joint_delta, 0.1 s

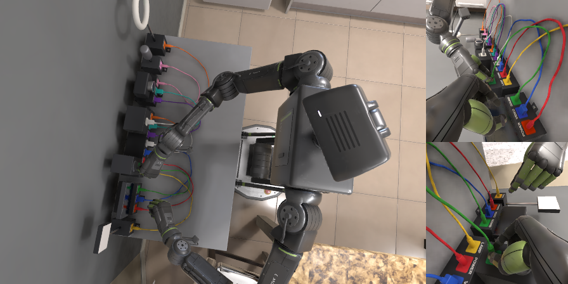R joints 52 0 -61 74 33 -46 -42, 580 150 108, 69 3 -72, -1 100 3, 0, tips 17 39 123, 16 57 125, 7 45 63, -10 43 56, -22 42 51. L joints 40 75 -58 105 111 -23 -105, 514 301 127, 76 0 -65, -2 100 -3, 7, tips 15 -31 124, 15 -63 125, 6 -43 74, -10 -40 66, -21 -39 59. Torso joints 444. Base. Camera 302 149 1131, 2 -14 -99, -99 -14 1

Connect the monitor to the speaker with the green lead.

R501502501495501504497500t501525489i505476489m500500501r500499501l501500501 L500499500499499499501499t500500500i499500500m500500500r500500500l501500500 B500500500
